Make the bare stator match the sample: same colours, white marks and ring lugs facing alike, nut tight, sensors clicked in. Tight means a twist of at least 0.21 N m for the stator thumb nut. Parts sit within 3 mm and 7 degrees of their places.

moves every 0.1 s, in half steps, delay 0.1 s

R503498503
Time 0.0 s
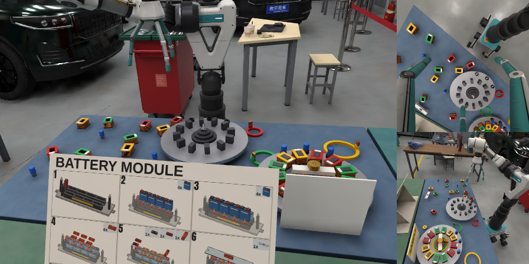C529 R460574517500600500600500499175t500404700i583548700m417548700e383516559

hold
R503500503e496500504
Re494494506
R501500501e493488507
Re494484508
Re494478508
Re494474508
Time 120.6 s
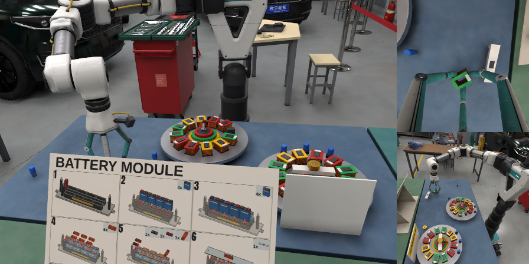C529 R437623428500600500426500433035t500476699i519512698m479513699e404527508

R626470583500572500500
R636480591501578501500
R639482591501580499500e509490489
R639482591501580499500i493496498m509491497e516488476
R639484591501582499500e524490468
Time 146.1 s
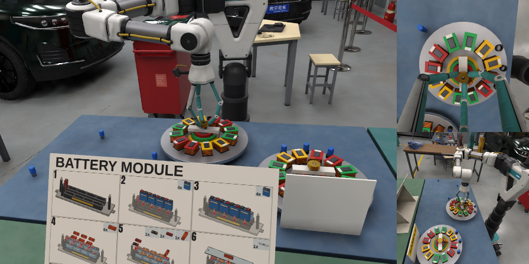C529 R499615480501600500567500574029t500480699i518512700m484513699e413531497

R501494501500408500500t500498500e496488504
R501496501500376500500
R503498503499360501500
R503498503499356501500i501500500m499499500e499488501
R503498503499354501500m498499500
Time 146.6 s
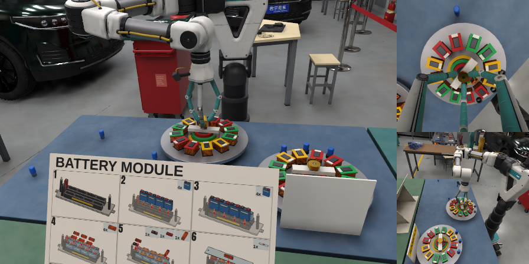C529 R499615480500600500491500600031t500478699i519512700m482513699e413529497

R501498501500354500500m498499500
R500498503500354500500
R500498503500354500500e493492507
R501498501500354500500
R504498501500354500500
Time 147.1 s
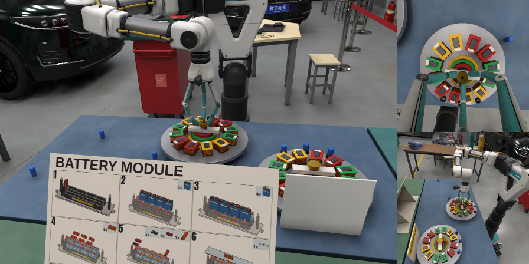C529 R499614480500600500409500541032t500478699i519512700m481512699e413527496

R504498501500354500500e491492506
R503498503499354499500
R501498501499354499500
R501498501500354500500e494494506
R501498501500354500500
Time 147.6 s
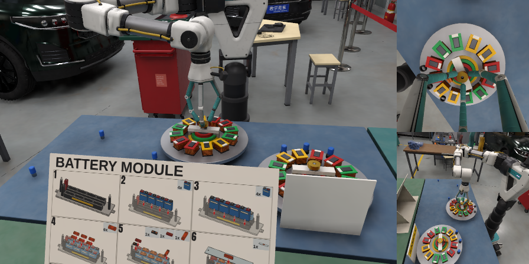C529 R499615480501600500420500440032t500478699i519512700m481512699e413526496

R503498503500354500500
R503498503500354500500e496492504
R503498503500352500500
R501498501500352500500
R501498501500354500500e494494506
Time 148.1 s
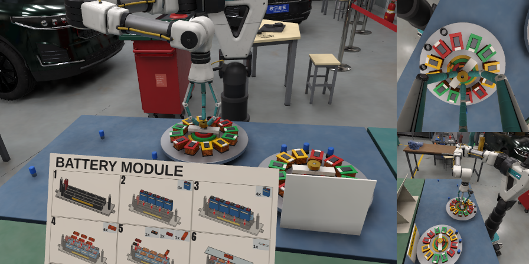C529 R499615480500600500514500401032t500478699i519512700m481512699e414525496

R501498501500354500500
R503500503500376500500
R503504503500412500500
R503506503500446500500t500504500i496497500m504497500
R501508501500468500500
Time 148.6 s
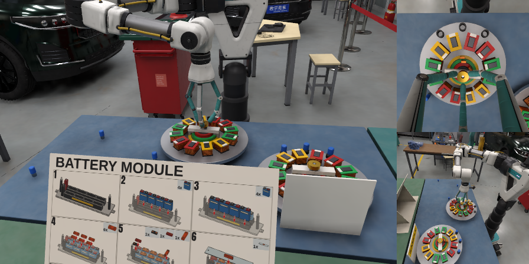C529 R499615480500600501581500441031t500478699i519511700m481511699e414524496

R501506501500480500500t500504500i496497500m504497500e496498504
R501506501499488501500t500501500i499498499m500499500
R501502501499520501500t500505498i493495497m505497498
R501502501499566501500t500509497i489491496m511494496
R501500501500610500500t500512496i485490495m514492495
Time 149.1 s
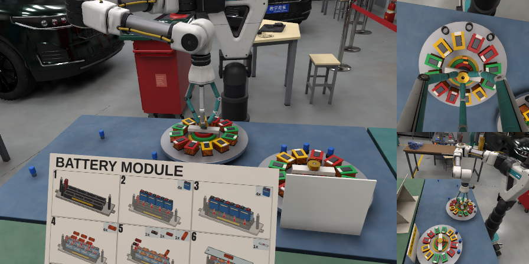C529 R499616480500600500579500438026t500480699i518510699m485510699e414524496

R501500501500634500500e491510508
R503500503500642500500m511491496
R503500503500642500500t500510498i486493496m509492497e497504506
R504500501500642500500t500511497i485492495m511491496
R503500500500642500500
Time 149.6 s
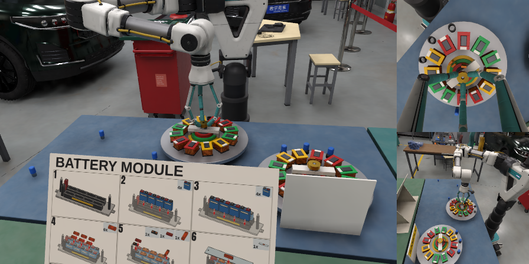C529 R499616480500600500502500400025t500480699i517510699m485509699e414526496

R503500500500642500500i487492496
R503498500500642500500e491506508
R503500500500642500500
R503500500499644501500
R503500500499644501500
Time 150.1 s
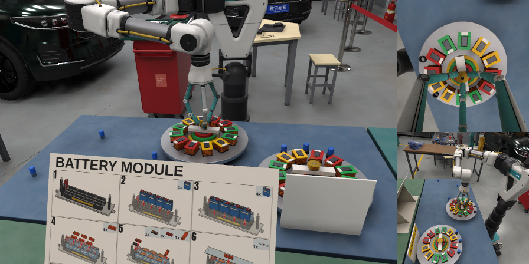C529 R499616480501600501410501456025t500480699i516510699m484509699e413527496

R503498500500642500500e496506507
R503498500500642500500
R503498497500642500500
R503500497500644500500
R501500499500644500500i488490496m514492495
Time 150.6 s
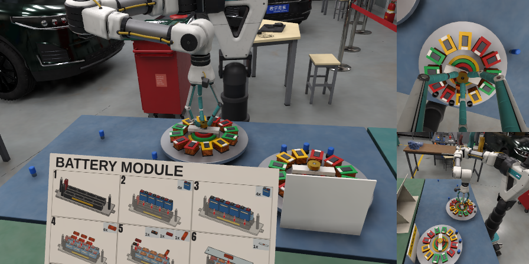C529 R499616480500600501411500546025t500481699i516511699m484509699e413529497

R501498499500642500500e494508508
R501498499499642501500
R501498499500642503500
R501498499500642500500e496506507
R501500499500642500500m512490495
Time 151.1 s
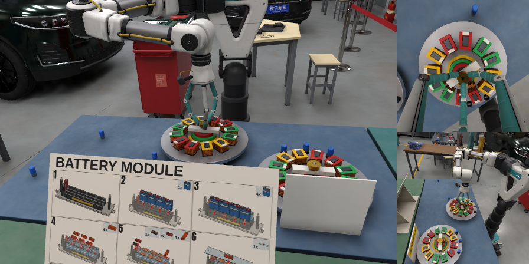C529 R499616480500600500504499600025t500481699i517510699m485510699e413532497

R499498499500644500500
R500498500500618500500
R500498500500574500500
R500498500499534501500
hold
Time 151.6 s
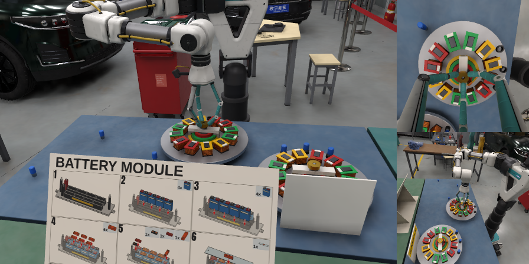C529 R499616480501600500570499572025t500481699i517510700m485510699e413533498

hold
hold
R500494500t500508498i490493497m509492497
R500490500500496500500t500503499i497497499m503497499
R500486500500482500500t500499500i501500500m499500500
R500484500500464500500t500499500i501500500m499501500
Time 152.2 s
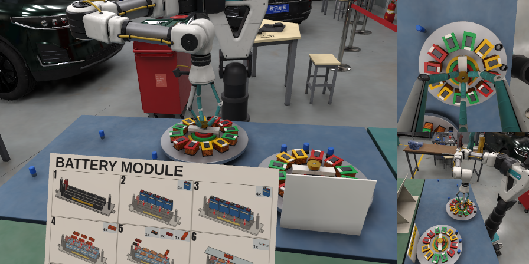C529 R499616480500600500570499571027t500481699i517511700m484511700e413533498

R501488501499426501500t500498500i502500500m499501500e494486503
R501494501500392500500e497486503
R503498503500366500500t500498500m498501500
R503498503500356500500m498500500
R503498503499354499500
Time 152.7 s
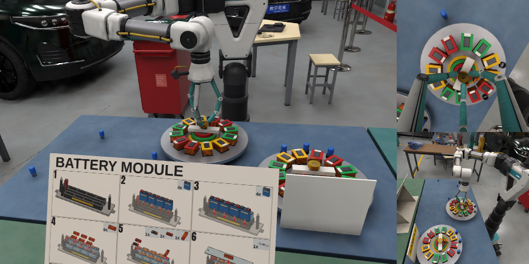C529 R499614480500600501513499599031t500478699i519512700m482512700e413531497

R503498503499354499500e494490506
R501498501499354499500m499500500
R501498501500354500500
R501498501499354501500
R503496500499354501500e494490503
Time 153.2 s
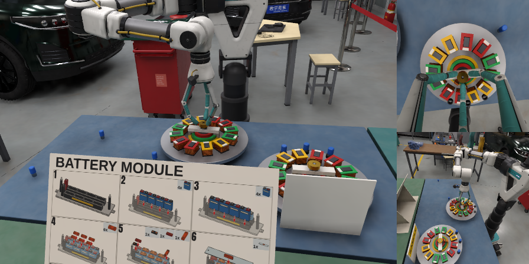C529 R499615480501600500426500567032t500478699i519512700m480512700e413529497

R504496501499354499500
R503498503500354500500
R503500503500354500500e497488503
R501498501500354500500
R501498501500354500500
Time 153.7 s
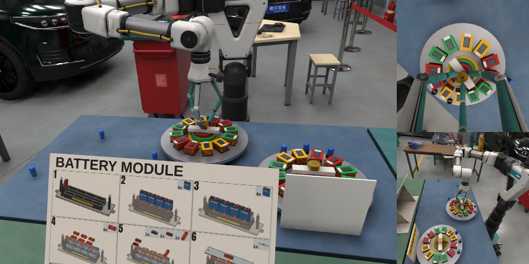C529 R499615480500600500409500459032t500478699i519512700m480512700e413527496

R503498503500354500500
R503498503500354500500e496494504
R503498503500354500500
R501498501500354500500
R501498501500352500500e494492506
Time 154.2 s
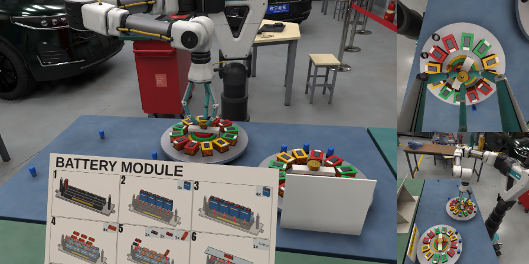C529 R499614480500600500481500402032t500478699i519512700m480512700e414526496

R501498501500352500500
R501498501500360500500
R503502503500394500500
R503506503500432500500t500502501i497498500m503498500
R503510503500460500500t500504501i495497500m505497500
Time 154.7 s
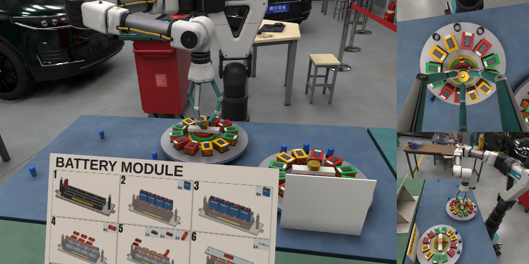C529 R499615480500600500576500436032t500478699i519512700m480512700e414525496

R503510503500474500500t500504500i495497499
R501506501500484500500t500501500i500499500m505497500
R500504500500500500500t500505498i495496498m505498498
R500502500500544500500t500509497i491493497m510495496e493498507
R501502501499590501500t500514496i485490495m514492494
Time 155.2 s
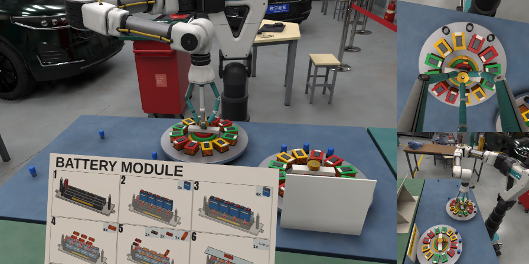C529 R499616480501600501585500447027t500480700i518511700m484509700e414526496

R501502501499624501500i484491495m514491495
R501502501499638501500m512490495
R503500500500642500500i483493495e493508507
R503500500500644500500
R503500500500646500500
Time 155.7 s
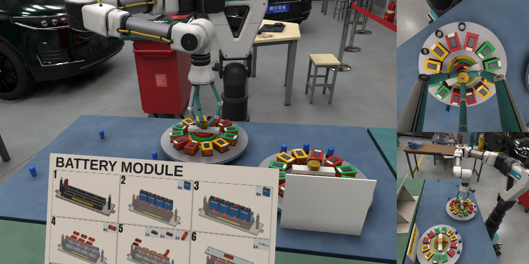C529 R499616480500600500513500401025t500480699i517510700m485509699e414527496

R503500500500646500500
R501500501500646500500e494510508
R500500500500644500500
R500500500501644501500
R501500501501644501500i486491495m515492495e493510507
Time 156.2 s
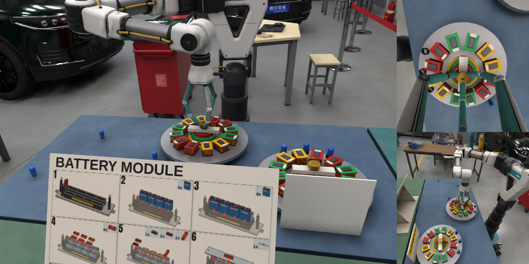C529 R499616480501600500421501438025t500480699i516510699m483509699e413529497

R503500500501644501500
R503500500499644501500e496504504
R503500500499644501500
R501500501499644501500
R500500500500644500500
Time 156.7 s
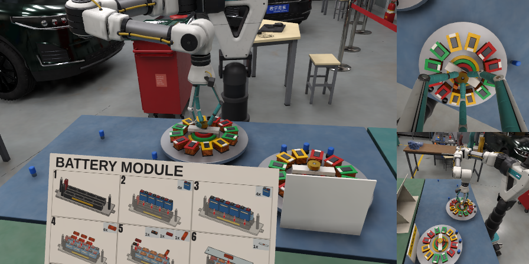C529 R499616480500600500407500536025t500481699i517510699m484510699e413531497

R500500500500644500500e494508508
R500500500500644500500
R501500499500644500500i485493495m515490494
R503500500500642500500
R503500500500642500500e493508507
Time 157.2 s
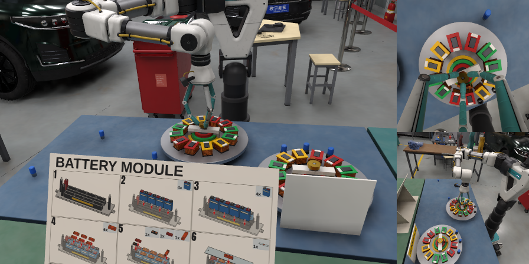C529 R499616480501600500484500599025t500482699i516511699m484510699e413533498

R501500501501642501500
R501500501501636501500
R503500500500598500500
R503498500500554500500
hold
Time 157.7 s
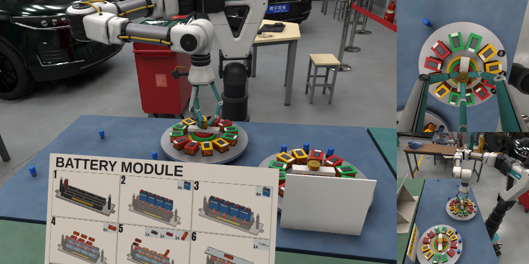C529 R499616480500600500564499577025t500482699i517511699m484510699e413534498

hold
hold
hold
R501494501t500505499i492496498m507494498
R501490501499498501500t500501500i500500501m500500501
R501486501499484501500t500499500i501500500m499500500
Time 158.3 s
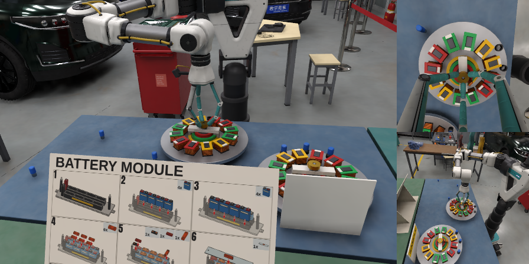C529 R499616480500600500571499571027t500481700i518512700m483511700e413535498

R503486500500464500500t500498499i501500499m499500499
R503490503500426500500t500497500i501501499m499501499e491486506
R503494503500392500500t500497500i502501500m498501500e493484504
R503496503500368500500i501500500m498501500
R503498503500358500500
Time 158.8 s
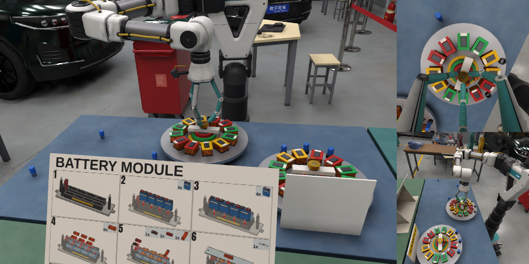C529 R499614480500600500523500597032t500478699i519512700m481511699e413532497

R501498501500354500500m499500500
R501498501499354499500i500499500e497490506
R501498501499354499500
R503498503499354499500
R503498503500354500500
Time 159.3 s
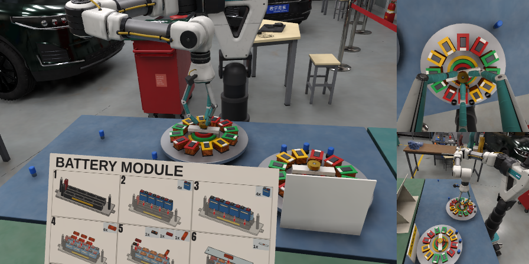C529 R499614480501600500426500568032t500478699i520511699m480511699e413530497

R503498503500354500500e497490503
R501498501499354501500
R501498501499354499500
R501498501499354499500
R501498501500354500500e496492504
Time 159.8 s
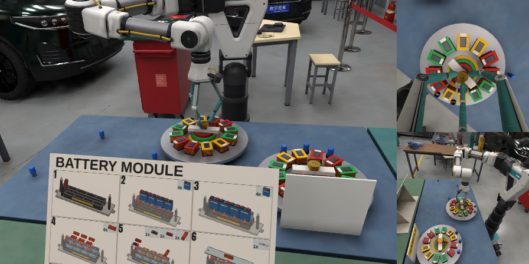C529 R499614480501600500405501469032t500478699i520511699m480511699e413529497

R501498501500352500500
R503498503500352500500
R503498503500354500500e496492504
R501498501499354499500
R503498500499354499500
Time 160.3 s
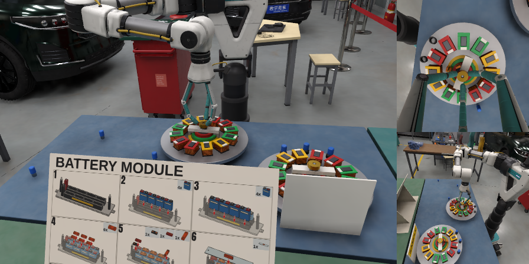C529 R499614480500600500481500402032t500478699i520511699m480511699e413527497

R503498503500354500500e496492504
R503498503499354501500
R503498503499360501500
R501502501500392500500
R501506501500430500500t500502500i498499500m502499500
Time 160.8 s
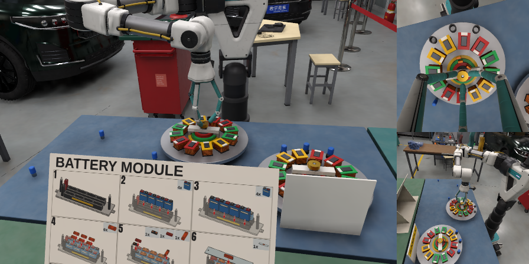C529 R499614480500600500573500432032t500478699i520511699m480511699e413526496

R501510501500460500500t500504500i496497500m504498500
R503510503500474500500t500504500i496497500m504498500
Rt500499500i500499500m504498500
R501504501500500500500t500499500m500499500
R501504501500544500500t500505499i494496498m505497498e494496506
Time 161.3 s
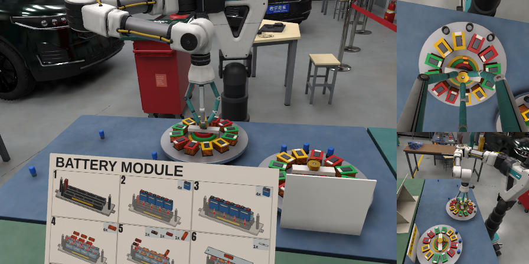C529 R499616480501600500585500448028t500478699i518510700m483509700e413527496

R501502501500590500500t500510497i488494496m510495496
R503500503499624501500t500513496i484493495m513492495
R503500503500638500500i484493495
R504500501500642500500t500511497i484492495
R503498500500642500500m513494496e497508506
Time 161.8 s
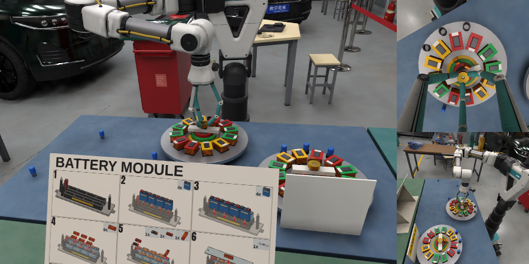C529 R499616480501600500522500402025t500480699i517510699m484508699e413528497

R503498500501642501500
R503498500501642501500
R503500500500644500500
R503500500500644500500e494510508
R503498500499644501500
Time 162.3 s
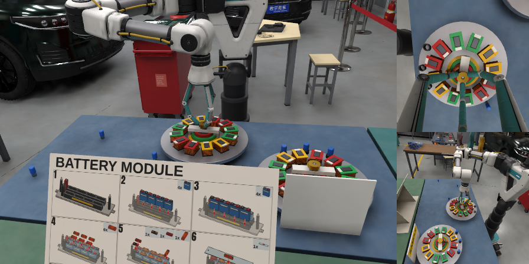C529 R499616480501600500427501431025t500480699i517510699m484508699e413530497

R501498499500642500500
R501498499500642500500e494506508
R501498499500642500500i487491496m515494495
R501498499499642501500
R501498499499642501500
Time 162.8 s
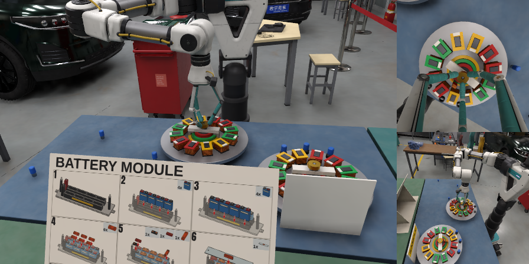C529 R499616480501600501401501517025t500480699i516510699m484508699e413531497

R501498499500642500500e494508508
R501498499500644500500
R500500497500644500500
R499500499501642501500
R500498500501642501500e497508506
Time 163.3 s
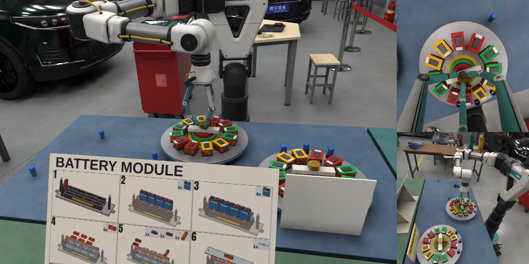C529 R499616480501600500474500597025t500481699i517510700m484510699e413534498

R500500500501642501500
R500500500499642501500
R499500501499636501500
R500498503500598500500
hold
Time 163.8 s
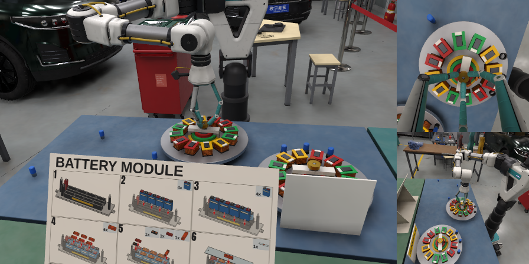C529 R499616480501600500565500576025t500481699i517510700m485510699e413536498

hold
R501498501
hold
hold
R501494501t500505499i492495498m507496498
R501490501499498501500t500499500i499500500m500500501
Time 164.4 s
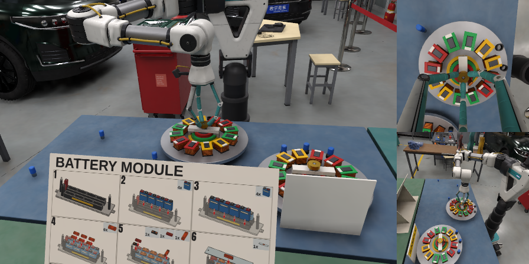C529 R499616480501600500571499571025t500481699i518510700m484510699e412537498

R501486501499484501500i501500500m499500500e494486503
R501484501499464501500t500498500i501500500m499501500e494486503
R503488503500426500500i502501500m499501499e493484504
R503494503500392500500t500498500i502501500m498501500e497488503
R503496503500368500500m498501500
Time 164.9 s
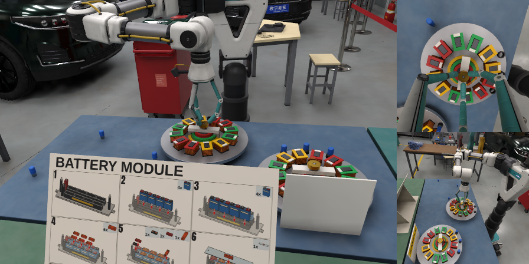C529 R499614480500600500542500591030t500479699i520512700m482511699e412534498

R503498503500358500500t500498500
R501498501500354500500
R501498501500354500500t500499501m499500500e497490503
R501498501499354499500
R504498501499354499500
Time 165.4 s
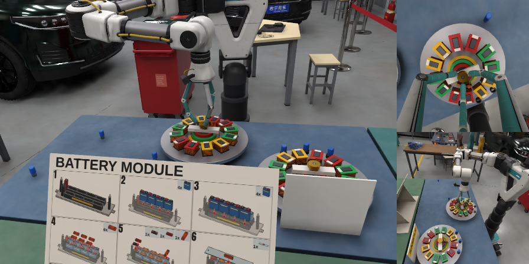C529 R499614480500600500442500582033t500477700i520512700m481512699e413532497

R503498503499354499500
R503498503499354501500e494488503
R501498501499354501500
R501498501500354500500
R503498503500354500500
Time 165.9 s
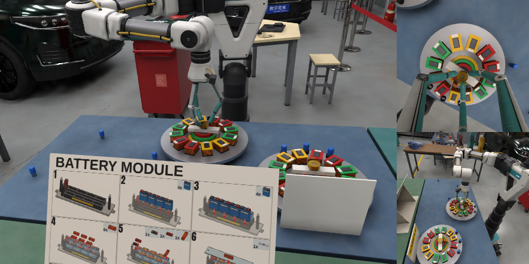C529 R499614480500600500401500489033t500477700i520512700m480512699e413530497

R503498503500354500500e491490506
R503498503500354500500
R501498501500354500500
R501498501500354500500
R501498501500354500500e496492504
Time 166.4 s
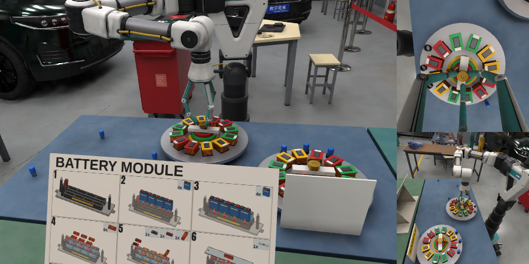C529 R499614480500600500461500408033t500477700i520512700m480512699e413529497

R501498501500354500500
R504496501500352500500
R501498501500354500500e494492506
R501498501499360499500
R501502501500392500500
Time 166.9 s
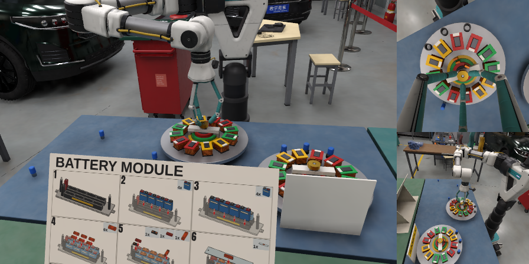C529 R499614480500600500561500421033t500477700i520512700m480512699e413527497

R503508503500430500500t500504500i496498500m502498500
R503510503500460500500t500506500i495497500m504497500
R503512503500474500500t500506500i495497500
Rt500501500i499499500m504498500
R501506501499500501500t500504499i496497499m503499499
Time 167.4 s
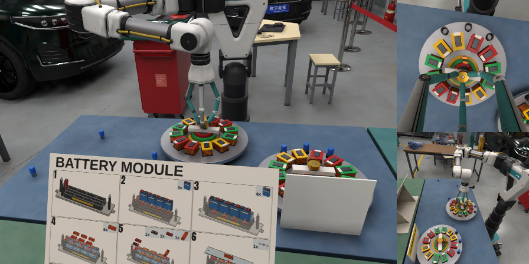C529 R499616480501600500585500447026t500481700i516511700m483509700e413528497

R503504500500544500500t500508497i491493496m509496497e494502506
R501504501500590500500t500510497i489492496m510495497
R501502501500624500500t500510497i488492496m510495497
R501502501500638500500t500508498i489494497m507496498e496508507
R503504500501642501500
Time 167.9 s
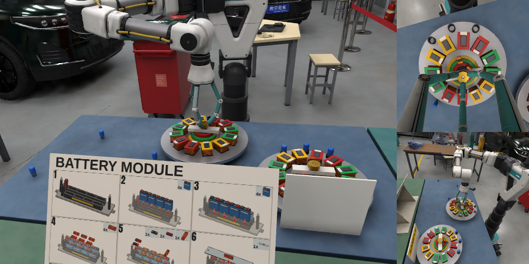C529 R499616480500600500542500409024t500481699i517509700m485509699e413529497

R503504500500644500500
R503504500500646500500
R503502500500646500500e494512508
R503502500500646500500
R503502500500644500500
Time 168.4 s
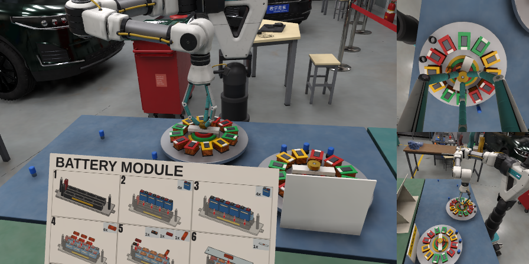C529 R499616480501600501444501417024t500481699i516509699m484508699e413530497

R503504500500644500500e496508507
R503504500500644500500i492494497m509496497
R503502500499646501500
R503502500499646501500
R501502499500646500500
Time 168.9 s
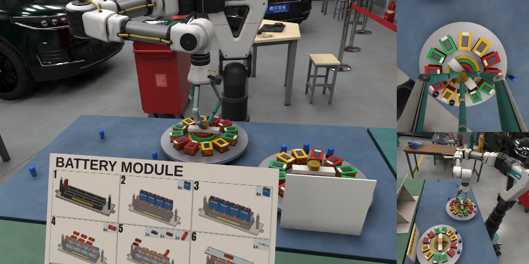C529 R499616480500600500400500506024t500482699i516509699m484508699e413532497

R501502499500644500500e494510508
R501502499500644500500
R501502499501644501500
R501504499501646501500e497512506
R500504500501646501500
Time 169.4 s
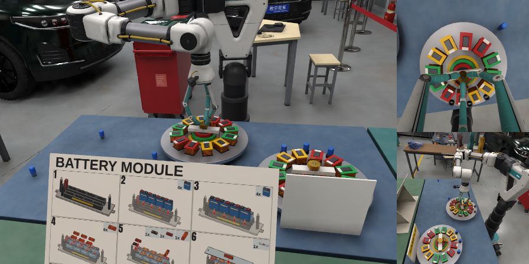C529 R499616480501600500454500589019t500486698i514507698m486509698e413535498

R501506501501646501500t500505499i490495498m508495498
R501506501500644500500t500506498i489495497m509494497e497514508
R501506501500644500500t500507498i488494497m511493497
R501506501500636500500t500508498i487493496m512492496
R501506501500600500500
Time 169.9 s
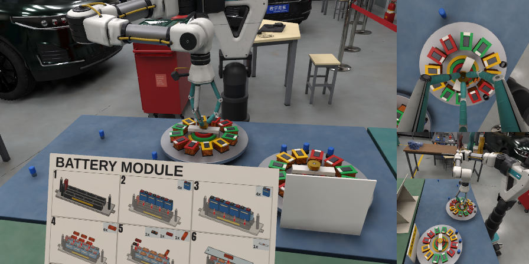C529 R499616480501600500552499586018t500486698i515507698m487509698e412537498

hold
hold
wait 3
R503500500t500506498i488494497m510493497
R503496500500500500500t500500499i495498499m503496499
R503492500500486500500t500494501i502503501m496501501e497490503
